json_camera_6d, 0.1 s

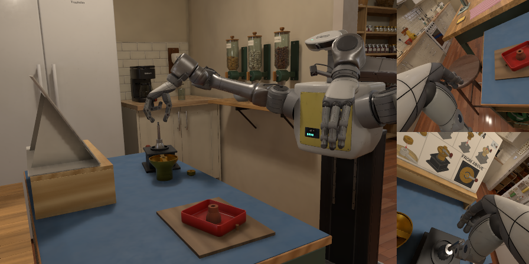R -156 -53 1334, 1 98 18, -100 2 -7, 32, tips 15 26 134, 25 75 135, 7 74 135, -11 43 70. L 326 14 828, 4 98 19, 49 -18 85, 104, tips 9 10 133, 25 -112 135, 6 -113 135, -11 -113 131. Base. Camera 390, -4 -98 -18
{"right": {"position": [-0.156, -0.053, 1.334], "rotation": [0.074, 0.177, -0.981, -0.997, 0.023, -0.071], "gripper": 0.032, "thumb": [0.015, 0.026, 0.134], "index": [0.025, 0.075, 0.135], "middle": [0.007, 0.074, 0.135], "ring": [-0.011, 0.043, 0.070]}, "left": {"position": [0.326, 0.014, 0.828], "rotation": [-0.870, -0.060, 0.489, 0.491, -0.179, 0.853], "gripper": 0.104, "thumb": [0.009, 0.010, 0.133], "index": [0.025, -0.112, 0.135], "middle": [0.006, -0.113, 0.135], "ring": [-0.011, -0.113, 0.131]}, "base": [0.000, 0.000, 0.000]}

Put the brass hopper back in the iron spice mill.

{"right": {"position": [-0.147, -0.024, 1.297], "rotation": [0.135, 0.176, -0.975, -0.991, 0.043, -0.129], "gripper": 0.032, "thumb": [0.015, 0.026, 0.134], "index": [0.025, 0.075, 0.135], "middle": [0.007, 0.074, 0.135], "ring": [-0.011, 0.043, 0.070]}, "left": {"position": [0.326, 0.014, 0.828], "rotation": [-0.870, -0.060, 0.489, 0.491, -0.180, 0.852], "gripper": 0.104, "thumb": [0.009, 0.010, 0.133], "index": [0.025, -0.112, 0.135], "middle": [0.006, -0.113, 0.135], "ring": [-0.011, -0.113, 0.131]}, "base": [0.000, 0.000, 0.000]}
